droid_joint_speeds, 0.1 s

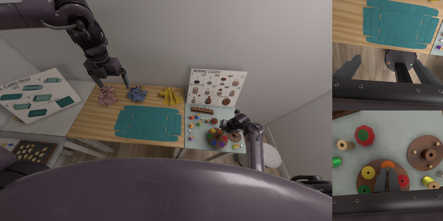R joints -4 15 20 87 -52 -70 51, 434 -385 89, 18 -5 -98, -30 -95 0, 5. L joints 139 45 -131 108 -76 30 145, 461 250 463, 0 0 -100, 0 -100 0, 110. Torso joints 876. Base. Camera 122 5 822, 52 2 -85, 5 -100 0

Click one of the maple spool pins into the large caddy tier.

[0.00, 0.01, -0.02, 0.00, 0.02, -0.02, 0.00, 1.00, 0.00, 0.00, 0.00, 0.00, 0.00, 0.00, 0.00, 0.00, -0.001, 0.000, 0.000, 0.00]
